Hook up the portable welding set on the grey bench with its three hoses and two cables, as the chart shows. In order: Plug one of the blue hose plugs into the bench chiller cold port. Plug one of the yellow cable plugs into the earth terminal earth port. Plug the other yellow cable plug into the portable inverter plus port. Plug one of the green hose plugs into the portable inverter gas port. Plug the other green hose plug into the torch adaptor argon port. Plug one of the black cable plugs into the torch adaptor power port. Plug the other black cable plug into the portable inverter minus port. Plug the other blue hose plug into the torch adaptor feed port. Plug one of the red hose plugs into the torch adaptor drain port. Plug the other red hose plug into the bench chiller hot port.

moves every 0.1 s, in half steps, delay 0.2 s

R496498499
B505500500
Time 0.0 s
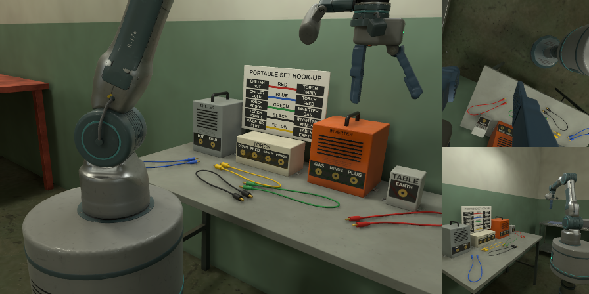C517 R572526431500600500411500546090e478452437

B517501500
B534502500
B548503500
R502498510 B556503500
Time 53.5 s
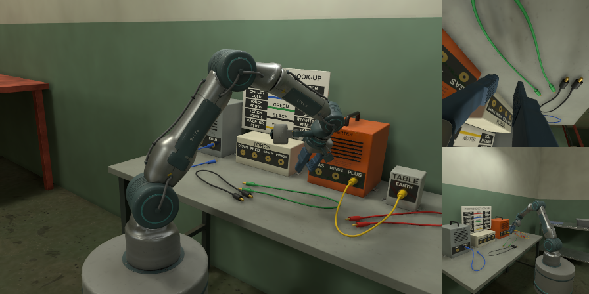C517 R571609558475586544409494459033e508516493

R438502503499460504500
R437502501499460504500
R439500501498460502500
R439500501498458502500
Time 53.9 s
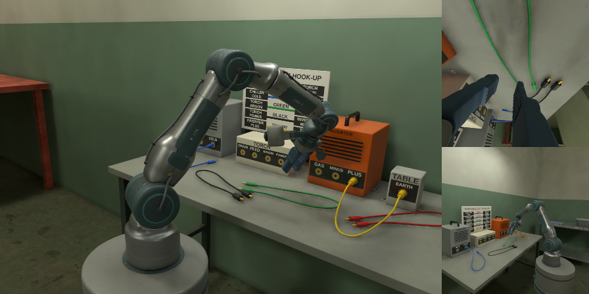C517 R558610559461586533427493433033e507516496

R439502501498458502500
R437506501498460502500
R437510501498462500500
R441524501498468500500
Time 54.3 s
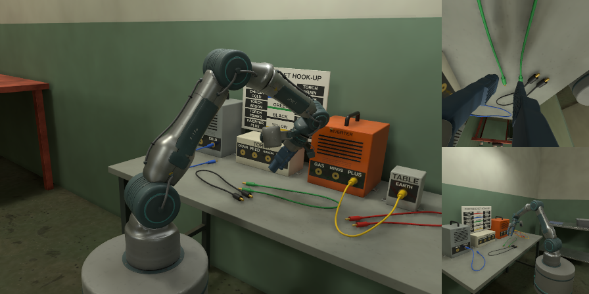C517 R546611559452585520449491414033e505516500

R447536502498474500500
R462540503498486502500
R476532502
R488518500500500500500
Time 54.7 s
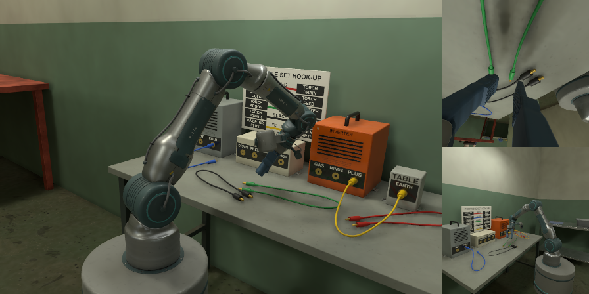C517 R536618560449585510466490407033e503517504

hold
hold
hold
hold
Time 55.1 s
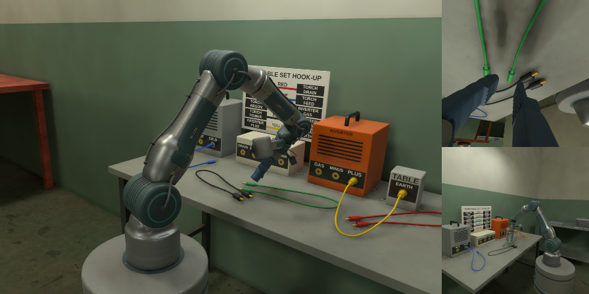C517 R535620560449585510466490407033e503517505

hold
R490508502500500500495
R480518504
R471530505
R467536506
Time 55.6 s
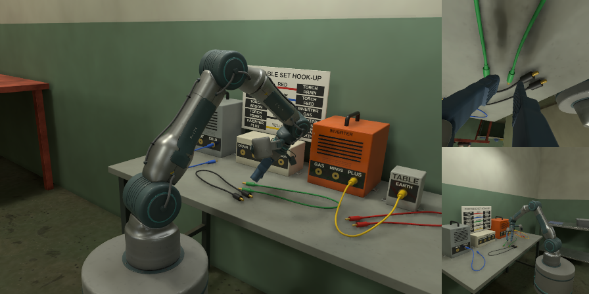C517 R533622560448585509466490407028e503517505

R471542505
R476540504500502500500
R486532503
R492522499
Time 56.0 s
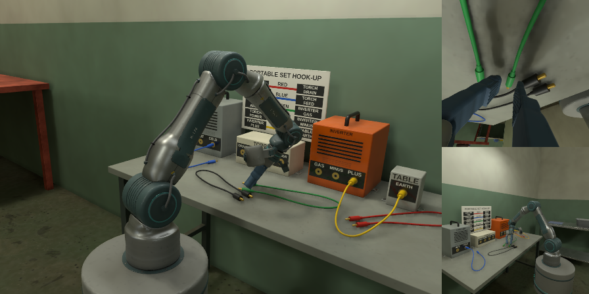C517 R528631562448585510465490407028e503518508

R496510499
hold
hold
R498498498500500498472
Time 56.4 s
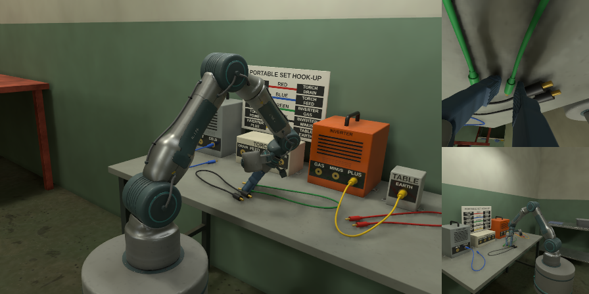C517 R527633562448585510465490407028e504519508

hold
hold
hold
hold
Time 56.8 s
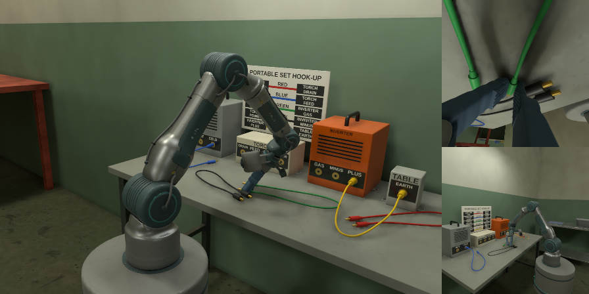C517 R527634562449586510465490407013e503519508

hold
hold
hold
hold
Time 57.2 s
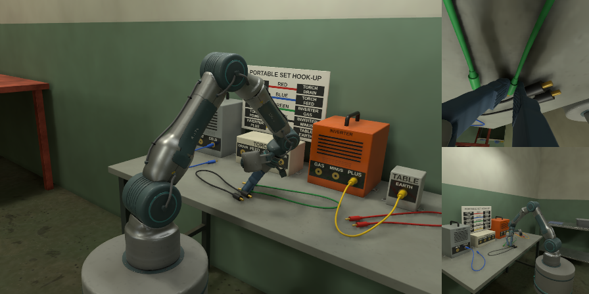C517 R527634562449586510465490407012e503519508

hold
R498500500
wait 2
R498480500
R498454500
R500420500500502500500
R502400500500504500500
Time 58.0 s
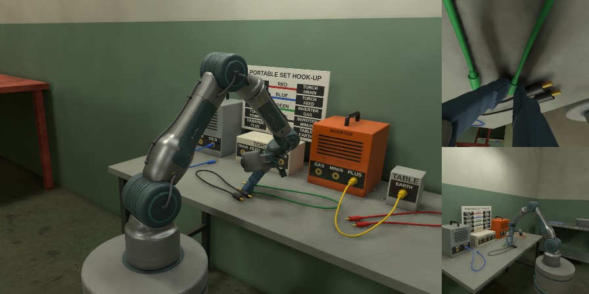C517 R527631562449585510465490407012e502518507

R506388501500506500500
R509384502500510502500
R515386505502516502500
R523392506502522500500
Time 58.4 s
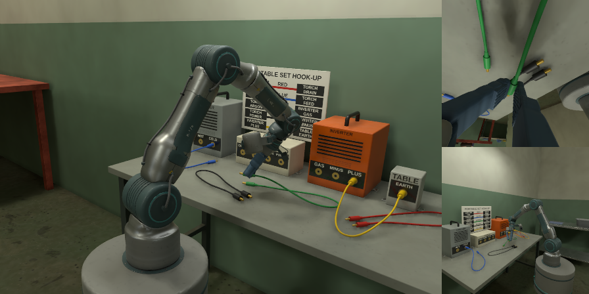C517 R529609562450586512460490409012e495512501

R532416508502530500500
R538444509502536500500
R543474510502540500500
R543490510504540499500
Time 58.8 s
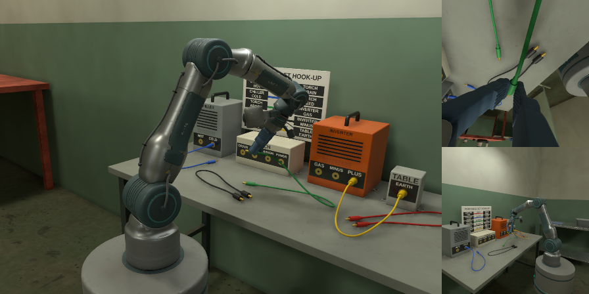C517 R534593563453586521446491416012e492509496

R543498510504540497500
R543498510502540498500
R543496510501540496500
R543498510501540496500
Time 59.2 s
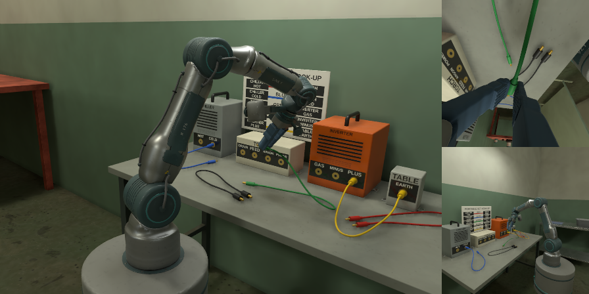C517 R543591566461585534425492434012e493509493

R542498508501540496500
R544498508502540498500
R544496508502540498500
R544496508502540498500
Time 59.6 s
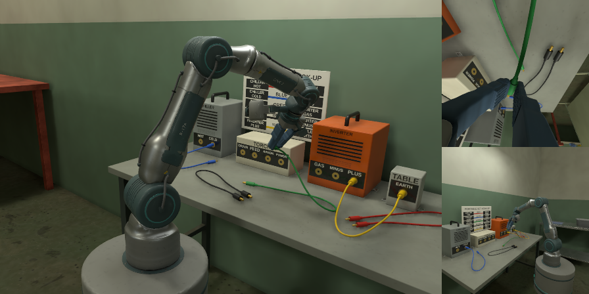C517 R552591568473586544410494457012e492508492

R542496508501540496500
R542498506501540496500
R544502506501540496500
R544506506499540496500
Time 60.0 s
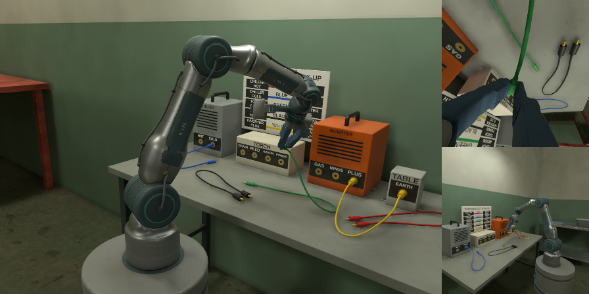C517 R561591569488586550401495484012e492508491

R544514506499540496500
R544520506499540496500
R544530506499540496500
R544536506499540496500
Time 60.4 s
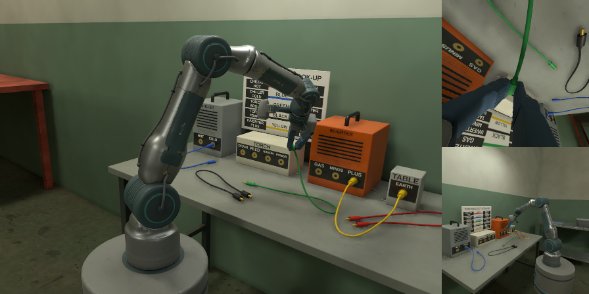C517 R572594571505586551401497515012e492508491

R542542506499540496500
R542544504499540496500
R544552506499538496500
R544560508499536496500
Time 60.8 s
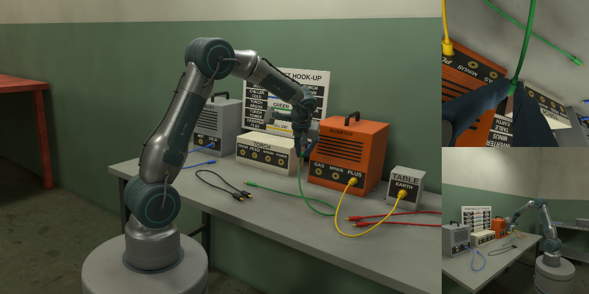C517 R581603572520586547409499542012e495510495

R537566511500528498500
R527564513500518498500
R514552512500508498500
R506536509
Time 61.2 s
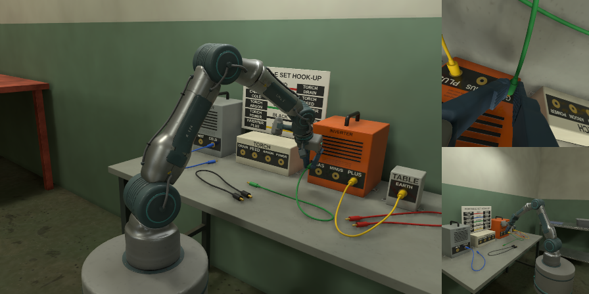C517 R590616575530586541420500559012e501515501

R501516504
hold
hold
hold
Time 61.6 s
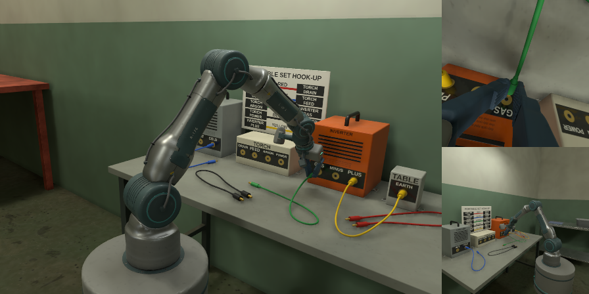C517 R591621576531586541420500560012e504517503

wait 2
R500498502
R503496506
R503496508
R504496509
R503496508498500500500
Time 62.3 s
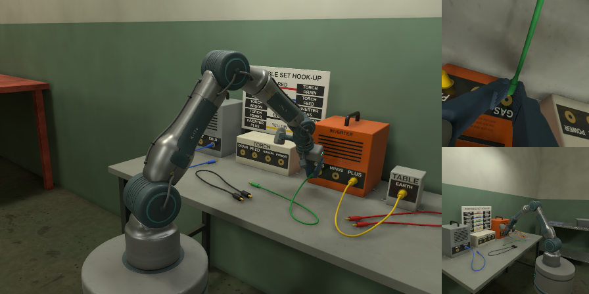C517 R592621577531586541420500560012e505517503

R505496507
R505496507
R503498508
R503498508
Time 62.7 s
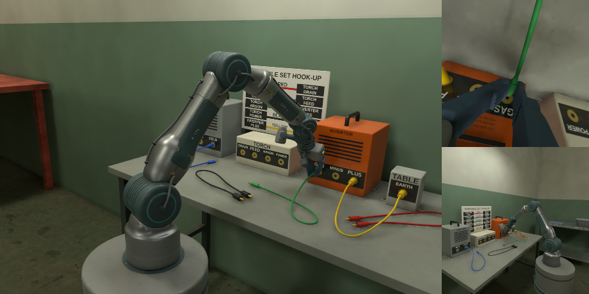C517 R593621579531586540420500560012e506519505

R505496507
R505496507
R506496509
R504496509
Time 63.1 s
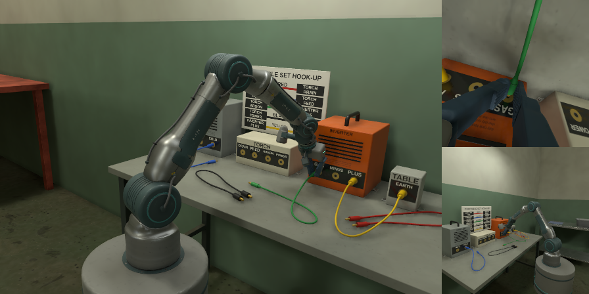C517 R595621580531586540420500560012e507520506

R506498509
R506498509
R506498509
R506498509
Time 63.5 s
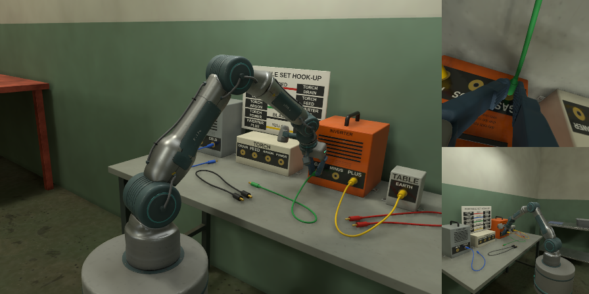C517 R596621582531586540420500560012e508521507

R508498511
R508498513
R511498514502500500500
hold
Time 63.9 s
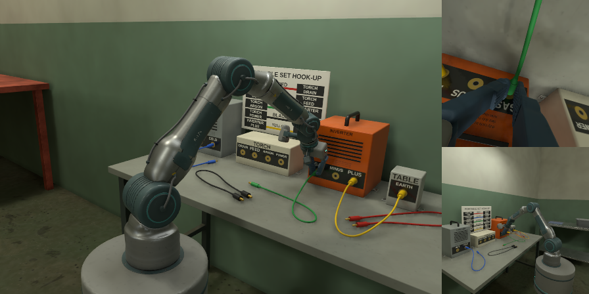C517 R597621583530587540420500560012e509522508

hold
R500498502
R495498495
hold
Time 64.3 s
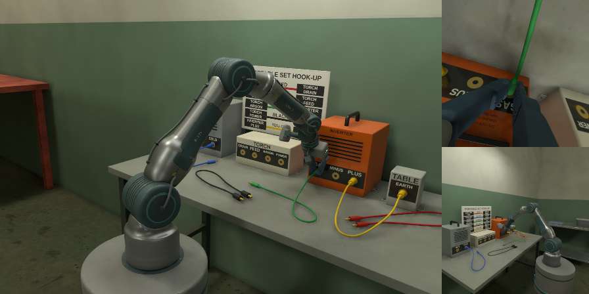C517 R597621584530587540420500560012e509522508

hold
hold
R495498497500500500516
R495494497
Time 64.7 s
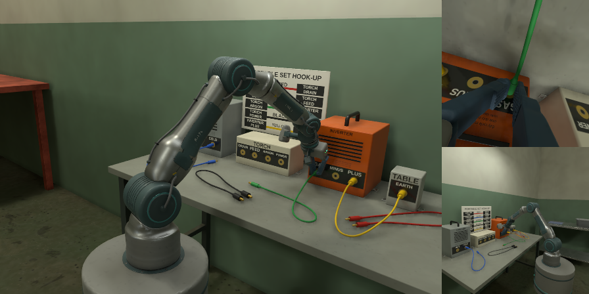C517 R597621584530586541420500560012e509522508

R490482488
R480462477
R461440463500494500500
R445432455500486502500
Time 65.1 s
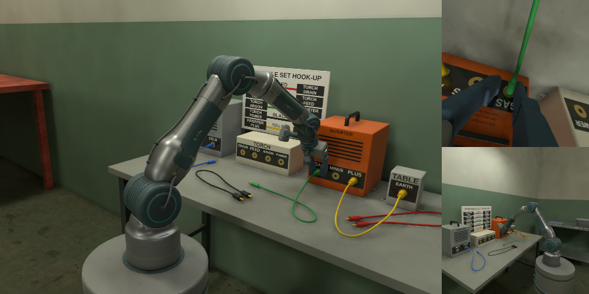C517 R595618581530586541420500560028e506519505

R440444462500474502500
R441468476500464502500
R447490488501458504500
R450500493501458504500
